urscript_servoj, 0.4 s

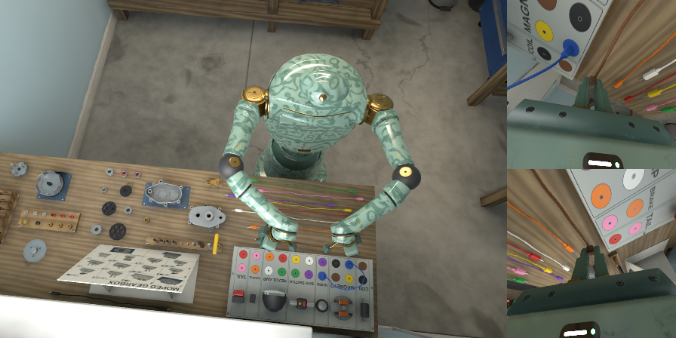R joints 114 16 -113 74 128 -114 19, 596 -182 90, 7 -41 -91, 95 -25 18, 11. L joints 116 16 -116 75 126 -110 16, 599 187 87, 10 42 -90, -96 -21 -20, 11. Torso joints 263. Base. Camera 800 -203 1477, -34 -2 -94, -7 100 1
servoj([1.9939, 0.2870, -1.9693, 1.2898, 2.2361, -1.9865, 0.3229]) # right
rq_move(230) # right
servoj([2.0224, 0.2863, -2.0304, 1.3158, 2.2044, -1.9134, 0.2741]) # left
rq_move(230) # left
set_torso([0.263])
set_base([0.000, 0.000, 0.0000])

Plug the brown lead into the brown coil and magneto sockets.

servoj([1.9993, 0.2477, -1.8657, 1.2247, 2.1988, -1.8359, 0.4090]) # right
rq_move(255) # right
servoj([2.0580, 0.4439, -1.9513, 1.4058, 2.1348, -1.7521, 0.3480]) # left
rq_move(255) # left
set_base([0.000, 0.000, -0.0002])
